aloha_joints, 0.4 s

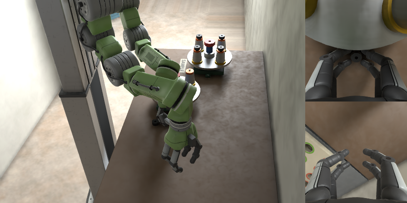R joints 50 -28 83 53 126 140 33, 326 -491 176, 0 0 -100, 73 69 0, 33, tips 18 -24 147, 18 25 146, -18 24 147, -18 -24 147. L joints -60 -4 23 79 138 121 13, 271 -138 16, 0 1 -100, 100 -9 0, 24, tips 18 20 147, 18 -20 146, -18 -20 146, -18 20 146. Torso joints 831. Base. Camera 361 -1171 960, -12 77 -63, 99 8 -8
[-1.056, -0.065, 0.399, 1.372, 2.411, 2.116, 0.234, 0.19, 0.018, 0.020, 0.147, 0.018, -0.020, 0.146, -0.018, -0.020, 0.146, -0.018, 0.020, 0.146, 0.872, -0.482, 1.454, 0.930, 2.196, 2.450, 0.567, 0.26, 0.018, -0.024, 0.147, 0.018, 0.025, 0.146, -0.018, 0.024, 0.147, -0.018, -0.024, 0.147, 0.831, 0.000, 0.000, 0.000]

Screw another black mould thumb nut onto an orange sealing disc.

[-1.052, -0.063, 0.394, 1.371, 2.420, 2.106, 0.241, 0.11, 0.018, 0.014, 0.147, 0.018, -0.015, 0.146, -0.018, -0.016, 0.146, -0.018, 0.016, 0.146, 0.872, -0.481, 1.454, 0.929, 2.197, 2.449, 0.568, 0.21, 0.018, -0.020, 0.145, 0.018, 0.019, 0.145, -0.018, 0.019, 0.145, -0.018, -0.019, 0.146, 0.831, 0.000, 0.000, 0.000]
